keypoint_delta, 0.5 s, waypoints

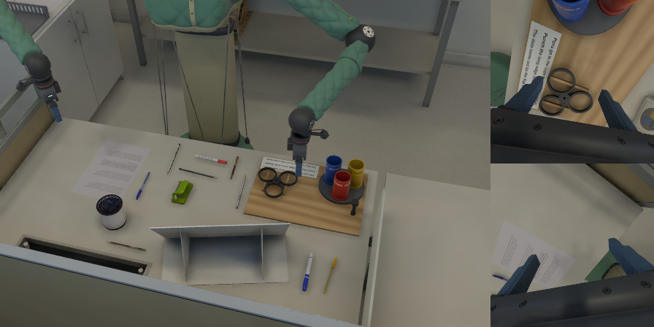R -770 1299 1540, 0 100 0, -48 0 88, 110. L 157 1394 1320, 1 100 -1, -11 -1 -99, 88. Base. Camera 1519, -2 72 69, 100 3 0

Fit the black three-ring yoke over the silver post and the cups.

R499500500 L399530539440500528558498477 B500500500
